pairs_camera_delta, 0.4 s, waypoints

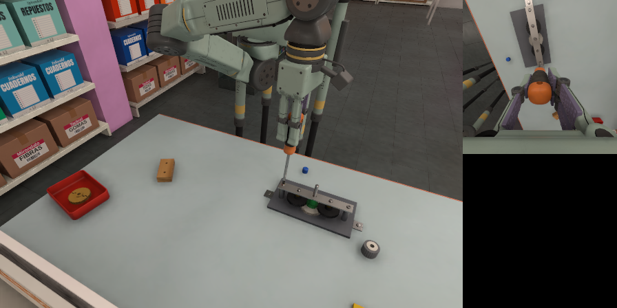R 126 -49 554, 1 78 62, -62 49 -61, 30. Base. Camera 520, 0 -78 -63

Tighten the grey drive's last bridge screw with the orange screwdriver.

position x=-1 y=+2 z=-1 rotation rx=+0.4 ry=+43.6 rz=+35.2 grip=-30 | base forward=+0 left=+0 turn_left=+0.0
